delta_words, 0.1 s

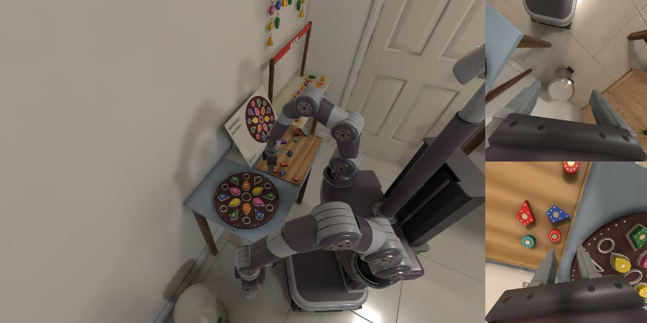R 105 966 774, -1 100 0, -5 0 -100, 40. L -16 896 210, 0 100 0, 2 0 -100, 94. Base. Camera 1030, -4 76 65, 100 5 0

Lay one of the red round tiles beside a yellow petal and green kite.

R right 24 down 10 away 16 tipaway 0 L right 0 tipaway 0 B500500500
